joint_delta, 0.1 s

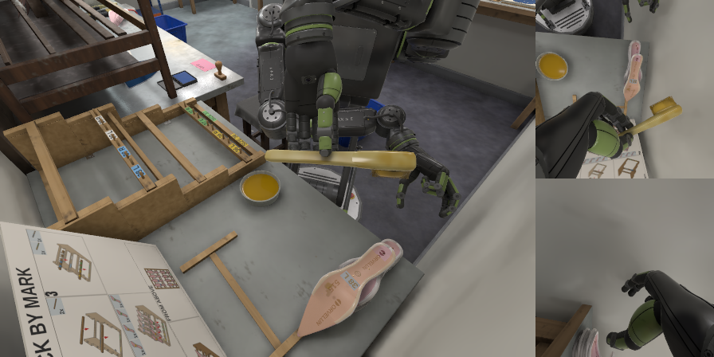R joints 61 -12 -85 89 -2 -65 6, 458 263 889, 85 0 -52, 10 98 15, 72, tips 15 3 124, 23 90 125, 6 90 125, -10 40 66, -21 39 60. L joints 116 -6 -88 43 -105 100 53, 641 32 1160, 90 25 -35, 39 -9 92, 4, tips 13 -38 123, 21 -55 127, 5 -58 125, -12 -58 120, -28 -65 110. Torso joints 335. Base. Camera 901 40 1387, -63 -21 -75, -31 95 -1

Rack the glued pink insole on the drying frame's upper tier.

R566514515491621488551499i500500500m500500500l500500500 L500501500502500500501496t502489496i499508497m500500500r500502499l500500500 B500500500
